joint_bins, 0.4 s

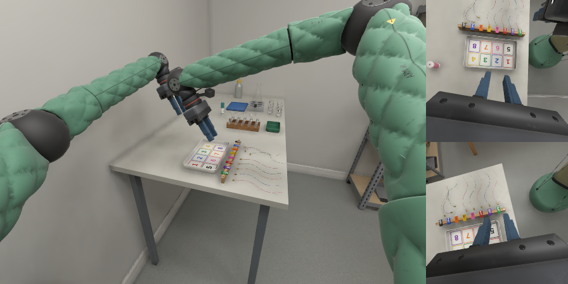R joints -51 146 50 101 120 -103 1, 713 -256 184, -34 -41 -85, -77 64 0, 28. L joints 96 -2 -77 41 113 -102 92, 924 -196 218, -35 -32 -88, -67 74 0, 28. Torso joints 490. Camera 149 -37 478, 82 -32 -47, -37 -93 0

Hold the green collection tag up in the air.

128 128 127 128 128 130 128 65 127 129 127 130 128 129 129 64 98
